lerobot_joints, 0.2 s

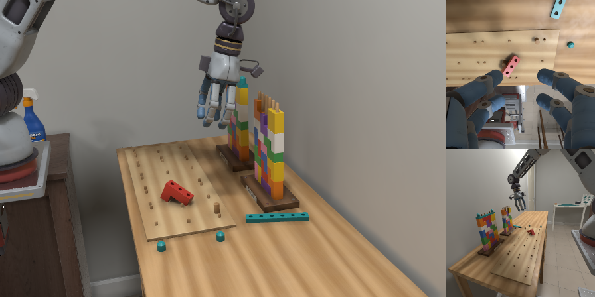R joints 20 30 92 -3 72 73, 752 -191 1067, -25 3 -97, -3 -100 -3, 42, tips 19 -29 146, 18 29 146, -18 29 147, -18 -29 147. Torso joints 453. Camera 498 -1220 1386, 24 91 -35, 96 -27 -4
{"j1.pos": 19.8, "j2.pos": 30.5, "j3.pos": 92.0, "j4.pos": -3.2, "j5.pos": 72.1, "j6.pos": 72.8, "grip.pos": 33, "thumb_x.pos": 18.6, "thumb_y.pos": -29.0, "thumb_z.pos": 146.5, "index_x.pos": 18.4, "index_y.pos": 28.6, "index_z.pos": 146.4, "middle_x.pos": -18.4, "middle_y.pos": 28.6, "middle_z.pos": 146.7, "ring_x.pos": -18.4, "ring_y.pos": -29.2, "ring_z.pos": 147.0, "t1.pos": 452.8}

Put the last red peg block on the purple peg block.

{"j1.pos": 22.6, "j2.pos": 32.9, "j3.pos": 93.2, "j4.pos": 1.5, "j5.pos": 73.1, "j6.pos": 85.5, "grip.pos": 33, "thumb_x.pos": 18.6, "thumb_y.pos": -29.1, "thumb_z.pos": 146.4, "index_x.pos": 18.4, "index_y.pos": 28.7, "index_z.pos": 146.4, "middle_x.pos": -18.4, "middle_y.pos": 28.7, "middle_z.pos": 146.7, "ring_x.pos": -18.4, "ring_y.pos": -29.5, "ring_z.pos": 146.9, "t1.pos": 452.8}
